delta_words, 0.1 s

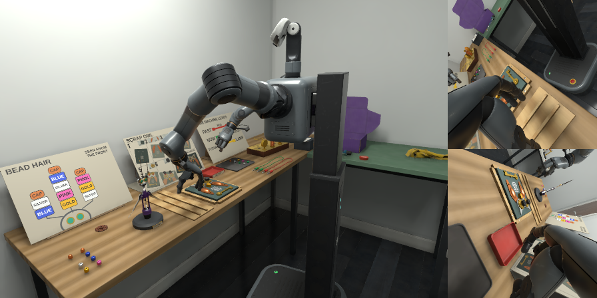R -32 460 1584, -39 90 20, -41 3 -91, 29, tips 17 15 108, 27 77 109, 6 44 74, -13 40 67. L -158 461 1037, -25 97 7, -74 -14 -66, 75, tips 17 -1 123, 28 -92 125, 6 -92 125, -13 -40 67. Base. Camera 1378, -1 28 96, 100 4 0

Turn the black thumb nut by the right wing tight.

R away 1 close 1t500500500i500500500m500499499r500500500 L left 8 near 49 tipnear 1 ccw 12 tipleft 5 close 1t500499500i500500500m500501500r500500500
